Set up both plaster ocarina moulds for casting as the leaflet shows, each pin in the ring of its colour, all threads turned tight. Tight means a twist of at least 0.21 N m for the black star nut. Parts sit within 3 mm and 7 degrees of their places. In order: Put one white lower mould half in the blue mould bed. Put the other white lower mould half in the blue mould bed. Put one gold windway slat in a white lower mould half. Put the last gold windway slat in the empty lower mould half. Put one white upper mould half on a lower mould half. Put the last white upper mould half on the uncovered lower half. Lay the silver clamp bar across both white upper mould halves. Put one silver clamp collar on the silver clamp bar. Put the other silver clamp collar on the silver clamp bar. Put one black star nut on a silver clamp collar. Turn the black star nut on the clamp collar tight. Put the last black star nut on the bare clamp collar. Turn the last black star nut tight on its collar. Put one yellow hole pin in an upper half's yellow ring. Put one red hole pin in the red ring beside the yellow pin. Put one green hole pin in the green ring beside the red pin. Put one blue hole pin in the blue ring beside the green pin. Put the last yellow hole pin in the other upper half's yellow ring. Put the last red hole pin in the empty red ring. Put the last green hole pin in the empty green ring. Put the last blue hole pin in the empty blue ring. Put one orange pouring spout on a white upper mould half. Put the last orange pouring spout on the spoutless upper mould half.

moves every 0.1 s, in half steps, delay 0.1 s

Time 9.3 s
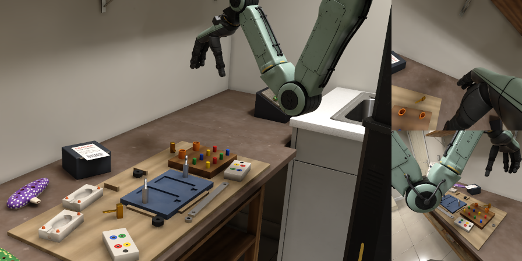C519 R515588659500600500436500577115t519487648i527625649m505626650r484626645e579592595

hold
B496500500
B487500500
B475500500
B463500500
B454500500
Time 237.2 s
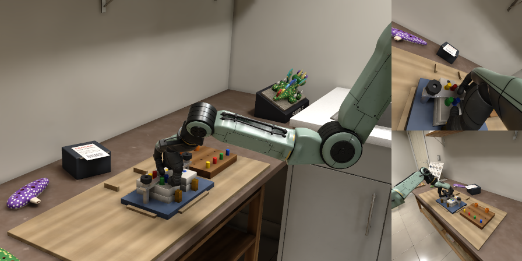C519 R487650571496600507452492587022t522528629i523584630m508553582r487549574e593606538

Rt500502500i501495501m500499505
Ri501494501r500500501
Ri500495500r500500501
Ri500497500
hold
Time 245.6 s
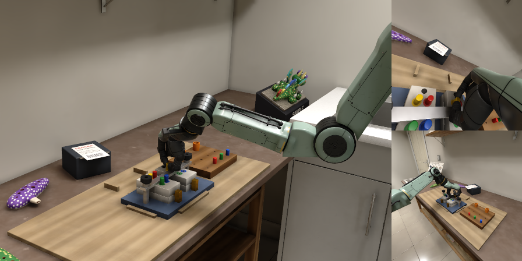C519 R488650591496600507452492587001t522540628i525567631m508554576r486552567e592605544

hold
Rt500498500i500501499
Rt500496500i500503499
Rt500491502i499509499m500499504r500498504
Rt500487503i498513500m500499507r501497507
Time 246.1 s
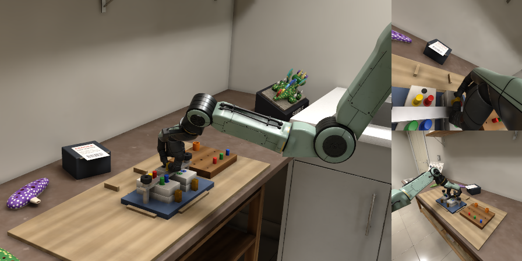C519 R488650591496600507452492587005t522538627i524570630m508554576r486552567e592605544

Rt500486502m500500507r501497508
Rt500488502i499505501m499500507r500498507
Rt501491501i500501500m499500507r500499505
Rt501494501r500500504
Rt501496501m500500503
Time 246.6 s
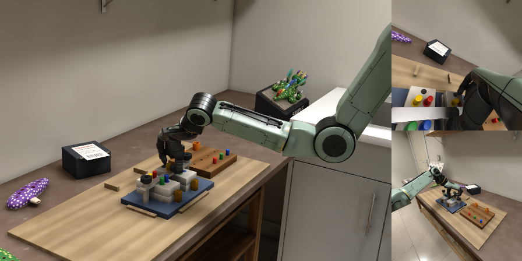C519 R488649591496600507452492588023t522525628i523582631m508552587r486548578e592605544

Rt501498501
Rt501499501m500500501
Rt501500501
Rt500501501
R500506498t500501501
Rt500502501
hold
Rt501501501
Rt501501502
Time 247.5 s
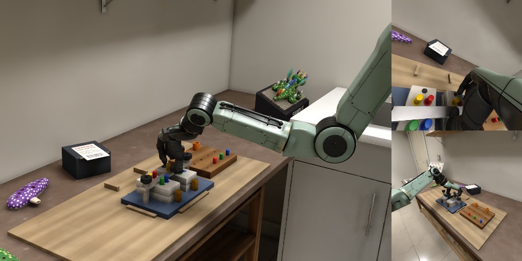C519 R488649591496600507452492587021t522527628i523582630m508552589r487548579e592605544

hold
Rt501500502
hold
R500504502
R500494502
R502480504
R514460515502504500500
R529452529500508500500t499502499
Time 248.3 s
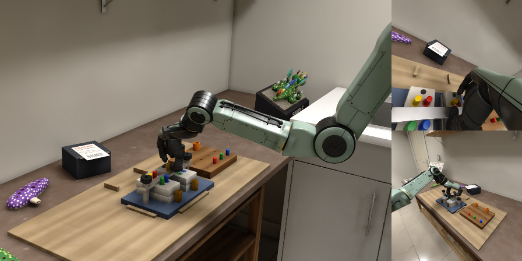C519 R488647591496600507452492588020t523528630i523582630m508552589r487548579e592605544

R550466549500512500500
R566486565500516500500t499503499
R570502570500518500500
R570512569500520500500
R570520567502520500500
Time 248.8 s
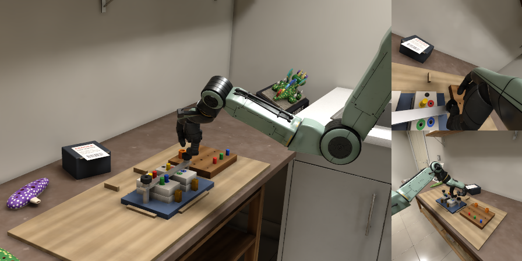C519 R503640605496600508464492593018t522530629i523582630m508552589r487548579e599607547

R570528567502518498500
R566534565502516498500
R559538560502516500500
R543538541502512500500
R527534523502506500500
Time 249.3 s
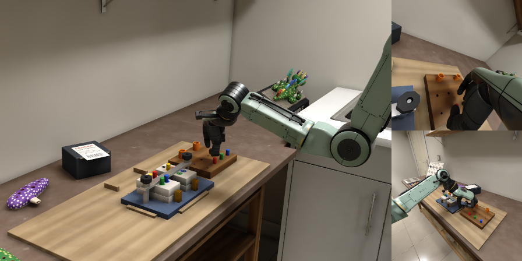C519 R521648623498600508480491598017t522531629i523582630m508552589r487548579e607609549

R511518511
R502506502500502500500
hold
hold
hold
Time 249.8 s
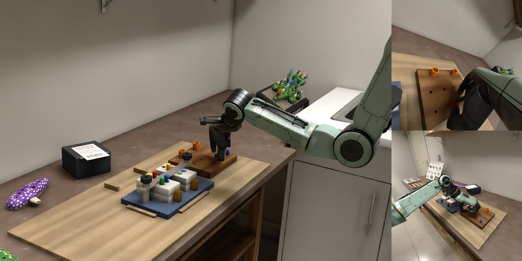C519 R525653626498600508483491598017t522531629i523582630m508552589r487548579e609610549

R500510500t500502500i500497500
R500520500502500500500t500504500i500495500
R500524500
R500522500t500503500i500495500
R500512500t500502500i500495500
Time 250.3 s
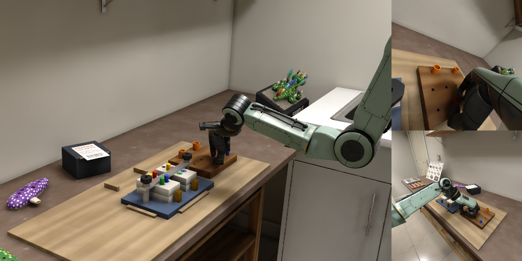C519 R525657627498600509483490598012t522534629i523578631m508552589r487548579e609610549

Rt500502500i500495500
R500500500t500502500i501495500
Rt500503500i501495500
Rt500503500i501495500
Rt500503500i500495500
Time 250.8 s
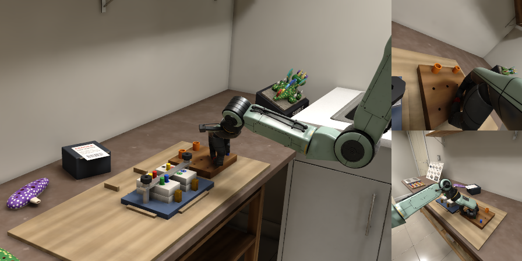C519 R525658627498600509483490598004t522538629i525570631m508552589r487548579e609610549

Rt500503500i500495500
Rt500500499i500499499
Rt501503498i501497498m500500499r500500499
Rt501506497i501495496m500500496r500500496
Rt501508497i501493496
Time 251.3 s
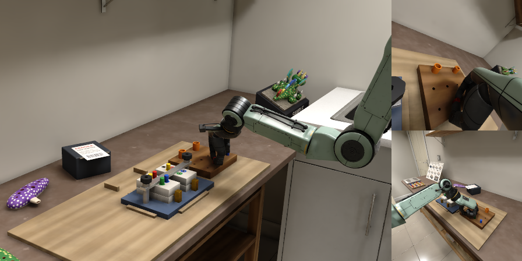C519 R524658627498600509483490598001t522539628i525567630m508552589r487548579e609610549

Rm500500496r500500496
Rt501508497i502492497m500500496r500500497
Rr500500497
R500496500m500500496r500501497
R500476500m500500496r500501497
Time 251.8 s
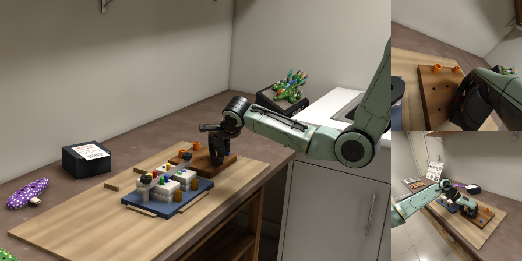C519 R525658627498600509483490598000t522540628i526566631m508553582r487549573e609610549

R498452498500498500500
R487436489500488500500i500493496m500500497r500501497
R475432477500478498500m500501497
R457436463500464498500
R442444450498452500500r500501498
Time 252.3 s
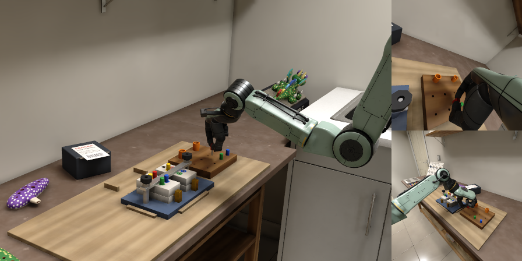C519 R521643623498600509471490595000t522540628i525566630m508553577r487550569e608610549

R435454441498446500500
R433464439500442500500
R431476439500440500500
R430488437498440500500
R433506439498442500500
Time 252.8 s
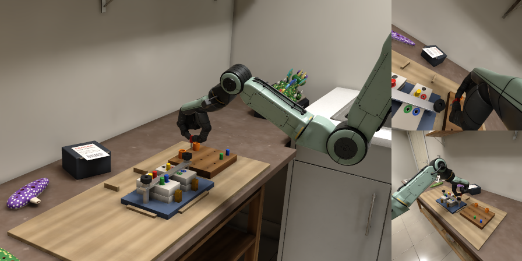C519 R502633606494600507426491567001t522540628i525566630m508554576r487551567e604609550

R437524445498446500500
R455538461498462502500
R475548479496480502500
R491540491496492502500
R500524498
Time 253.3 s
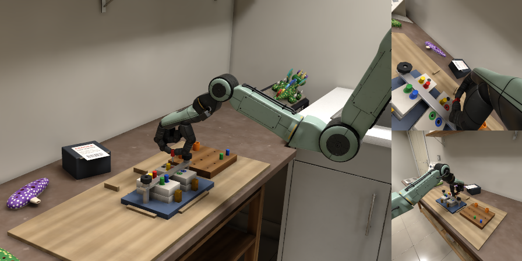C519 R490642595493600504407492537001t522540628i525566630m508554576r487551567e599607551

R502514502
R502512502
R500510500
R500508500
R500506500
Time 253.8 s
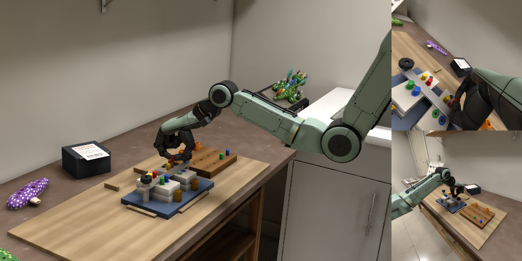C519 R490645595492600503407491536001t522540628i525566630m508554576r487551567e600607551

hold
hold
hold
R500508500
R500516500
R500520500
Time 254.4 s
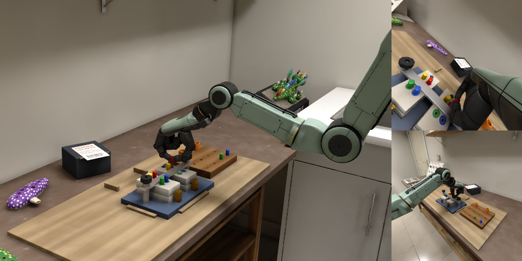C519 R490646595492600503407491536001t522540628i525566630m508554576r487551567e601607551

R500516500
R500510500
hold
hold
Rt501504498i501496498
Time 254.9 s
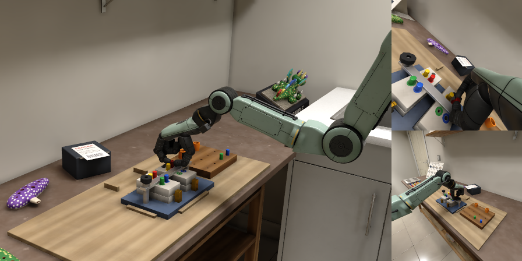C519 R490649595492600503407491536000t522540628i525566630m508554576r487551567e601608551

Rt500500501i500499500
Rt500499500i500501500
Rt500499500
R502504500t500498500i500501499
hold
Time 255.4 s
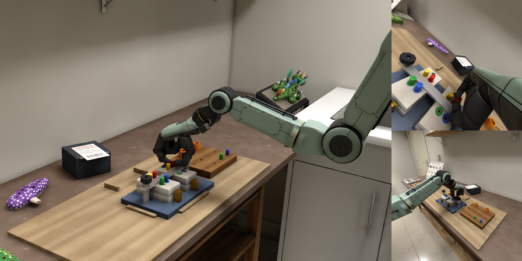C519 R490650595492600503407491536002t522540628i525568631m508554576r487551567e601608551

Rt500494501i499505500m500500501r500500501
Rt500489502i498512500m500499506r500498506
Rt500485501i498514499m500500507
Rt500486502i499508500m500500507r500499506
Rm500500507r500499507
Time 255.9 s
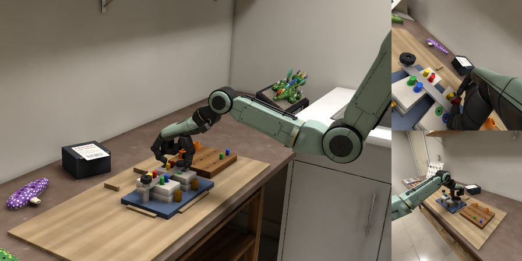C519 R490649595492600503407491536019t522529627i523581630m508553582r487549572e601608551

Rt501494502m500499506r500499506
hold
Rt501497502r500500502
Rt500498502
Rt500499501
Rt500500501
Rt500500501
Rt500501501
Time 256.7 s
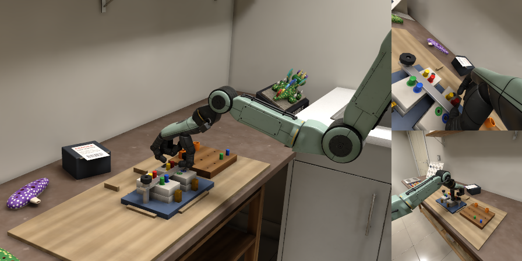C519 R490649595492600503407492536022t522525628i523582631m508552589r487548580e601607551

hold
Rt501501501
Rt501501501
Rt501502501
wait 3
R498498500t500500501
R498486500
R505466506
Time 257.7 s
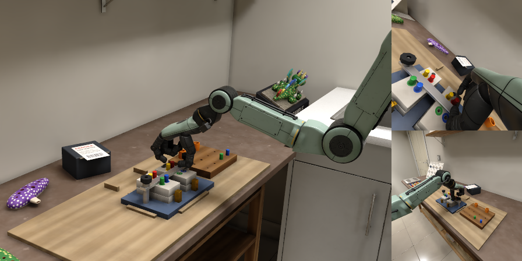C519 R490649595492600503407492536020t523528629i523582631m508552589r487548580e601608551

R516448516t500501500
R534448534500504500500t499502499
R552464554500506500500
R564486565500506500500t500502500
R566500569500508500500t500501500
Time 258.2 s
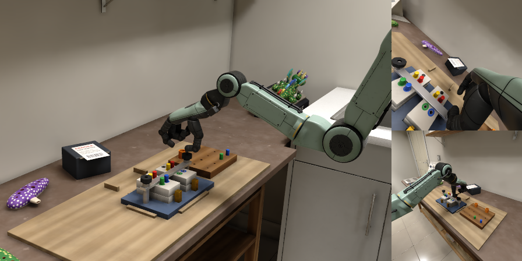C519 R497638603492600504408491539018t522530629i523582631m508552589r487548580e603608552

R566510569500508498500
R564518569500508498500
R564524567502508500500
R564528565502506500500
R562534563500506500500
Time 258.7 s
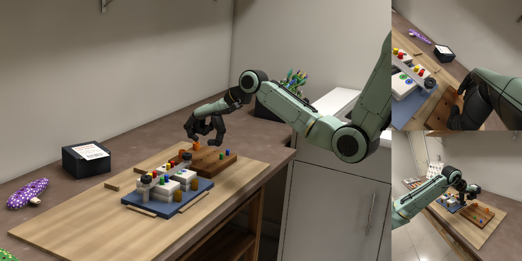C519 R515641622492600504411491545017t522531629i523582631m508552589r487548580e611609555

R557540562500508500500
R546542549
R529538529502504498500
R516526514
hold
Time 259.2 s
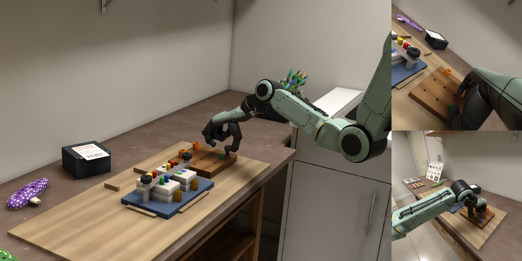C519 R529652636492600504414491550017t522531629i523582631m508552589r487548580e615610557

hold
hold
hold
hold
R500512500t500503500i500496500
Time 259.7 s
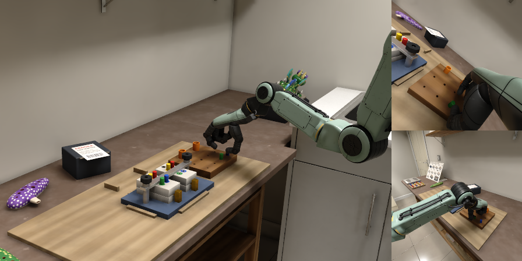C519 R530653637492600505414491550017t522531629i523582631m508552589r487548580e615610556

R498522500500500502500t500505500i501495500
R500524500i501495500
R500522500i501495500
Ri500495500
Rt500501500i500495500
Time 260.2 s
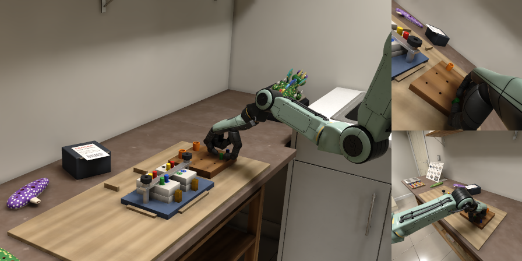C519 R529658637492600505414490550009t522536629i524575631m508552589r487548580e616610556

R500500500t500502500i500495500
Rt500503500i501495500
Rt500504500i501495500
Ri501495500
Rt500501500i500495500
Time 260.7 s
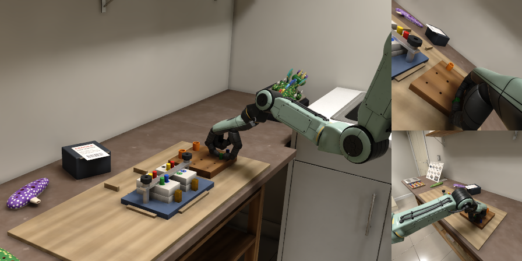C519 R529658637492600505414490550002t522539629i525568631m508552589r487548580e616610556

Rt500502498i500497498r500500499
Rt501505497i501495496m500500497r500500497
Rt501508496i501494495m500500496r500500496
hold
Rt501509497i501493497m500500496r500500497
Rm500500496r500500497
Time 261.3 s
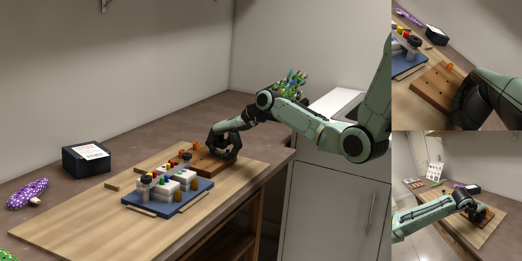C519 R529658637492600505414490550000t522540628i525566630m508552586r487548576e616610556

Rm500500496r500500497
R500496500m500500496r500501497
R500476500m500500496r500501497
R498452498
R490436487500496500500m500501497r500501497
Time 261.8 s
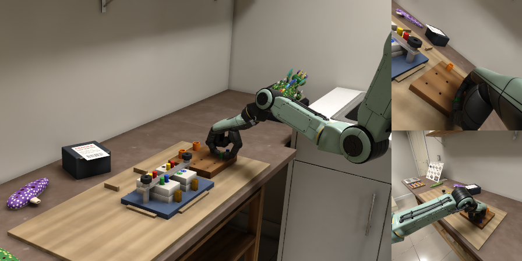C519 R529656637492600505414490550000t522540628i525566631m508552579r487549571e616610556

R483432472500492498500
R469438453500486498500
R455448437498480500500i502492496m500501499r500502498
R449460425498478500500
R447470420500478500500
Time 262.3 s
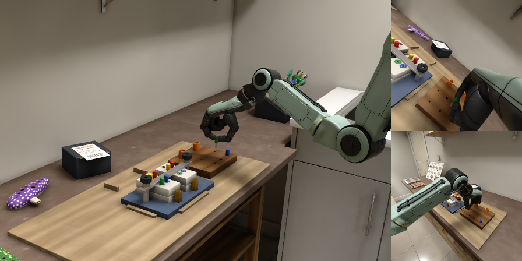C519 R523639627491600504409490541000t522541628i525566631m508554576r487551568e613610556

R444480418500476500500
R444488418498476500500
R444496418498476498500
R444502418498476498500
R444510418498476500500
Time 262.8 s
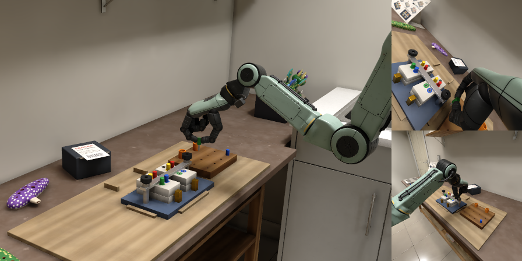C519 R508635604492600503402491520001t522540628i526566631m508554576r487552567e608609553

R447520423498478502500
R461532442498484502500
R476538465498490502500
R490532485
R498520496500498500500
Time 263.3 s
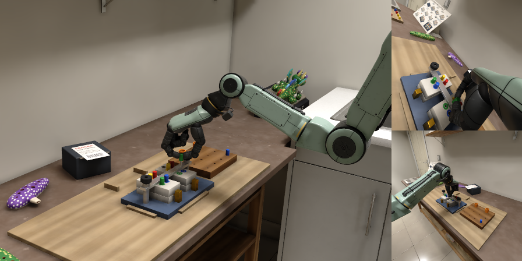C519 R495641586492600501400492503001t522540628i526566631m508554576r487552567e604608551

R502514500
R500510500
R500510500
R500508500
hold
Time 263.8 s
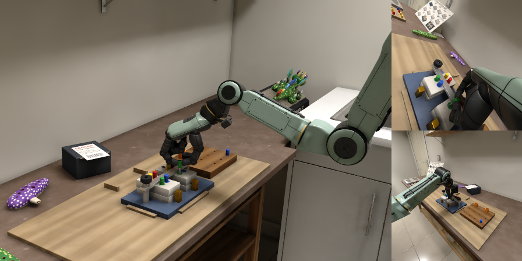C519 R495645585492600501400492502001t522540628i526566631m508554576r487552567e605609550

hold
hold
R500508500
R500516502
R500520500
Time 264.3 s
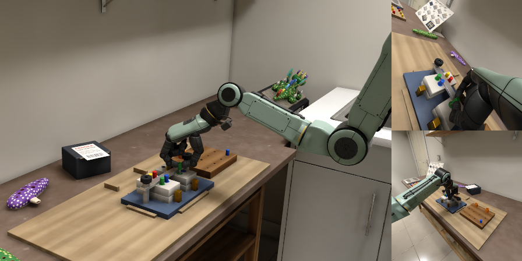C519 R495647585492600501400492502001t522541628i526566631m508554576r487552567e605609550

R500518500
hold
hold
Rt501506497i500494497
R500502500t501502499i500498499
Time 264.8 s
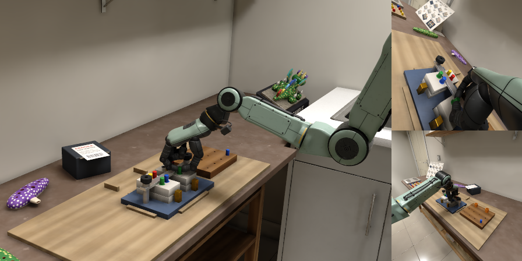C519 R495650585491600501400491502001t522540629i526566630m508554576r487552567e605609550

Rt500499500i501500500
Ri501501500
Rt500499500i500501500
R500502500i500501500
Rt500497499i499504500
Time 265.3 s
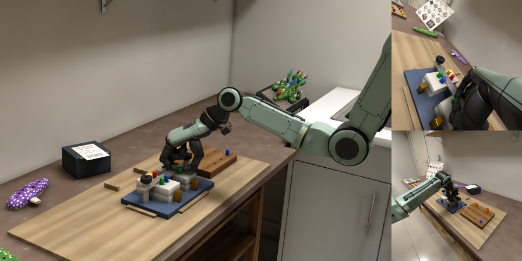C519 R495650585491600501400491502003t522538629i526567630m508554576r487552567e605609550

Rt500494500i498510501m500499504r500498504
Rt500490501i497516500m500498508r500497507
Rt500493501i497517500m500498509r500497509
Rt500498500i497514500m500499508r500499507
Rt500502499m500500506r500499505
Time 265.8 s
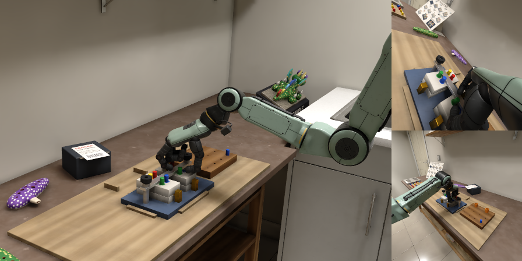C519 R495650585492600501400492502020t522529629i523584630m508552584r487549575e605609550

Rr500500503
Ri499500501r500500502
Ri499497501
Ri499496501
Ri500495500m500500501
Ri500495500
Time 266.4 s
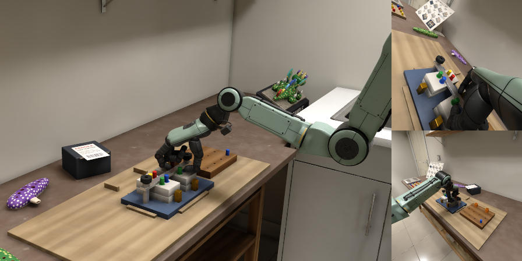C519 R495650585491600501400491502019t522531628i522586631m508552589r487549579e605609550

Ri500496500
Ri500496500
hold
hold
R500500500
R500490500
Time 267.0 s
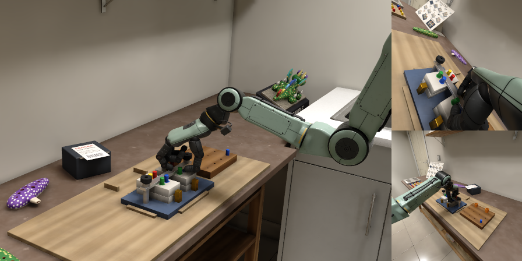C519 R495650585491600501400491502016t522531628i523581630m508552590r487549579e605609550

R502476504500502500500
R512466519500506502500i499501500
R527464539500508500500i500501500
R539472560500514500500
R549482575500518500500
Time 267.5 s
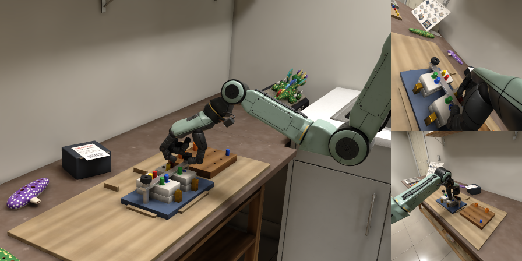C519 R498643590491600501401491506016t522531628i523581631m508552590r487549579e606609551

R553490580500518500500
R556496582500520500500
R556502582500520498500
R554504582500520498500
R554506582502520500500
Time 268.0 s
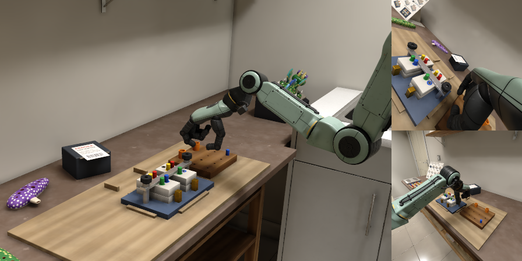C519 R513641612491600502403491524017t522531628i523581631m508552590r487549579e611610554

R554512582502520500500
R553516580502520498500
R553520578502518500500
R551528577502518500500
R546536569500518500500
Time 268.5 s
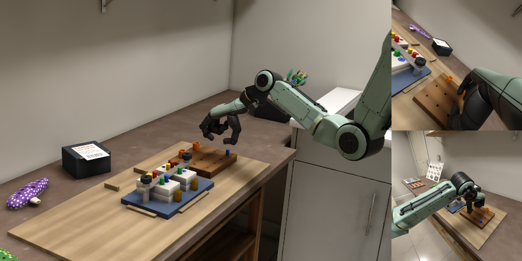C519 R528644635491600504409490541017t522531628i523581631m508552590r487549579e614609559

R529538547500512500500
R515534524502506500500
R507520509
hold
hold
